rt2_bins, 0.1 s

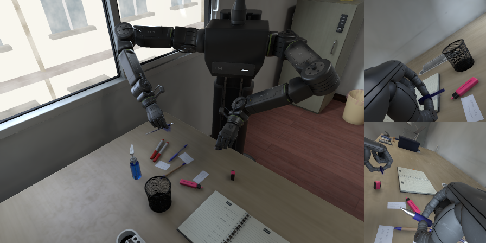R 424 -234 160, 0 44 -90, 86 45 22, 0, tips 14 29 90, 16 46 92, 5 37 54, -9 35 48, -19 34 44. L 474 -6 124, 36 -23 -90, -89 19 -41, 1, tips 15 -28 91, 16 -46 92, 6 -38 55, -9 -36 48, -18 -34 44. Camera 1175 62 774, -77 -23 -59, -26 96 -4

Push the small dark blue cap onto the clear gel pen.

0 129 124 130 128 128 124 253 128 128 128 128 128 128 128 128 128 128 128 128 128 128 128 128 128 128 128 128 128 255 128 128 128 128 128 128 128 128 128 128 128 128 128 128 128
